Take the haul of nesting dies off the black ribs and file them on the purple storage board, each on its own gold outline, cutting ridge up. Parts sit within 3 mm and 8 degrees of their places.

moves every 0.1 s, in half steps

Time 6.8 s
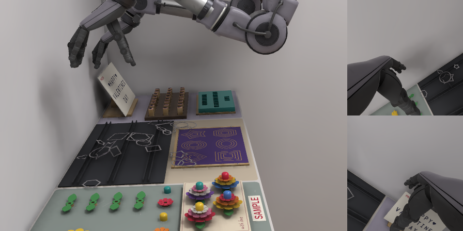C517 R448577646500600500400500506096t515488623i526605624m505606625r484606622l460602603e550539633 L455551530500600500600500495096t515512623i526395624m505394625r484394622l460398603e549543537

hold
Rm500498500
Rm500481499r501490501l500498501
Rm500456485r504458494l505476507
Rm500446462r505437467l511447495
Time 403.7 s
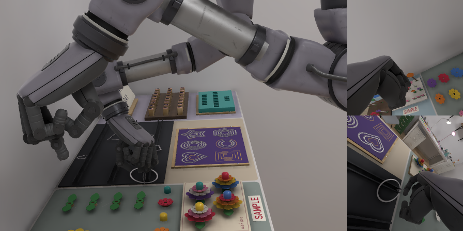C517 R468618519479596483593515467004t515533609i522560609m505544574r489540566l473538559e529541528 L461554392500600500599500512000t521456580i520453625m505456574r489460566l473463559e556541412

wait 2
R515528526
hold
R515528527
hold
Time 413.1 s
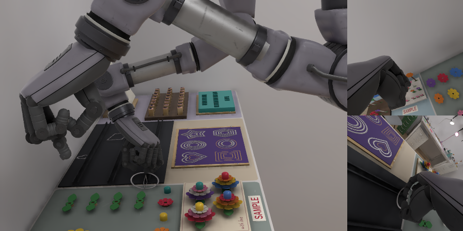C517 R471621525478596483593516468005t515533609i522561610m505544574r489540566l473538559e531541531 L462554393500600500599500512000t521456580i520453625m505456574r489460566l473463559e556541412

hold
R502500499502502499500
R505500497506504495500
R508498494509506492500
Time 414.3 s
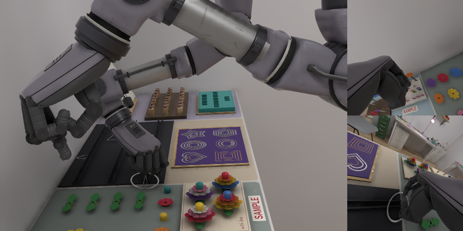C517 R476620519498600504582504443004t515533609i522560610m505544574r489540566l473538559e527541523 L462554393500600500599500512000t521456580i520453625m505456574r489460566l473463559e556541412

R496502478491522495500
R496502478492516498500
R496504478496512499500
R496506478
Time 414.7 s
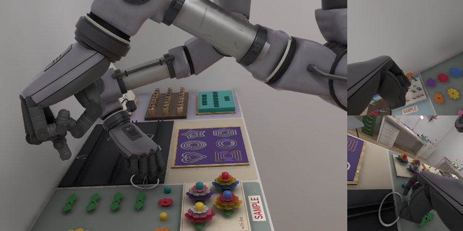C517 R475621514500600500575500434004t515533609i522560610m505544574r489540566l473538559e526541524 L462554393500600500599500512000t521456580i520453625m505456574r489460566l473463559e556541412

R497506482499504502500
R497506489
R498506493
hold
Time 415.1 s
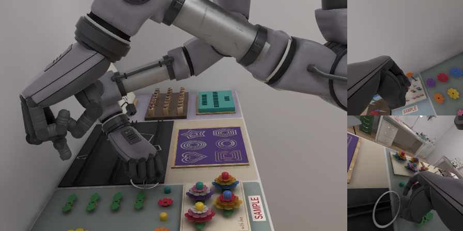C517 R475622511500600500574500433004t515533609i522560610m505544574r489540566l473538559e526541522 L462554393500600500599500512000t521456580i520453625m505456574r489460566l473463559e556541412

hold
hold
Ri500498500
Rt500503500i499495500
Rt500504500i499495500
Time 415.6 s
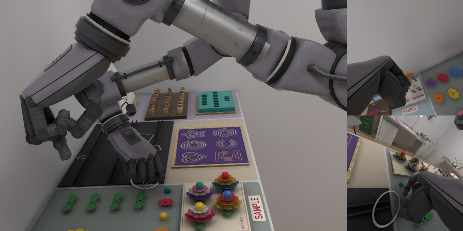C517 R475622511499600500574500433001t515534609i522557610m505544574r489540566l473538559e526541522 L462554393500600500599500512000t521456580i520453625m505456574r489460566l473463559e556541412

Rt500504500i499494500
Rt500504500i499494500
Rt500504499
Rt501504499i500497499
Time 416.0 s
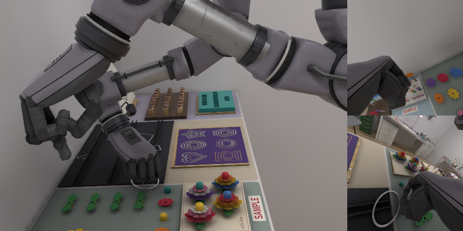C517 R475622511499600500574500433000t515539609i521551610m505544574r489540566l473538559e526541522 L462554393500600500599500512000t521456580i520453625m505456574r489460566l473463559e556541412

Rt501500499
Rt501502498i500496497m500500499r500500499l500500499
Rt501504497i500494496m500500497r500500497l500500497
Rt501504499i500496498
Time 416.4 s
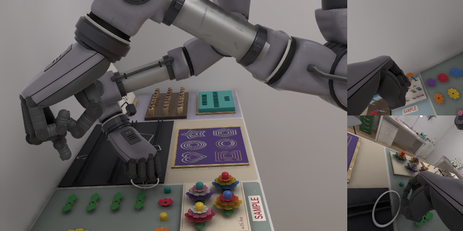C517 R475622511499600500574500433000t515539607i521549609m505544572r489540564l473538557e526541522 L462554393500600500599500512000t521456580i520453625m505456574r489460566l473463559e556541412

Rt500502500i500498500m500500497r500500497l500500498
Rt500501500m500500497r500500497l500500498
Rm500500497r500501498l500501498
Ri500498498
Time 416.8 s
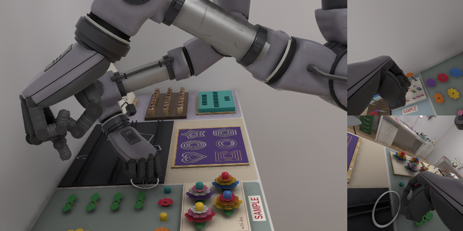C517 R475622511499600500574500433000t515539608i521550610m505544568r489540561l473538555e526541522 L462554393500600500599500512000t521456580i520453625m505456574r489460566l473463559e556541412

hold
hold
hold
hold
hold
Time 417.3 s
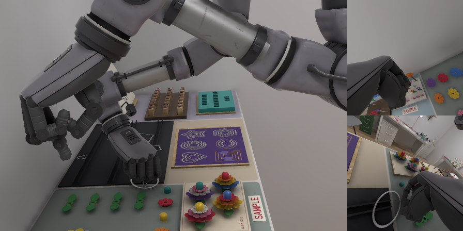C517 R475622511499600500574500433000t515538608i521549609m505544568r489541561l473539554e526541522 L462554393500600500599500512000t521456580i520453625m505456574r489460566l473463559e556541412

hold
R499498502
R501496504500498500500
R500496506500496500500
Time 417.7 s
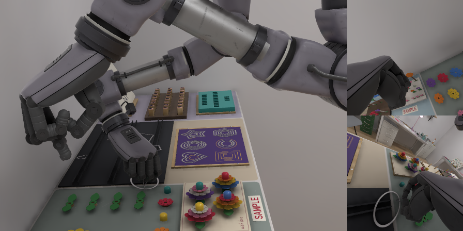C517 R475621512499600500575500434000t515538608i521549609m505544568r489541561l473539554e526541522 L462554393500600500599500512000t521456580i520453625m505456574r489460566l473463559e556541412

R499498510500494500500
R498498512500492500500
R500498515501490498500
R502500515501490498500
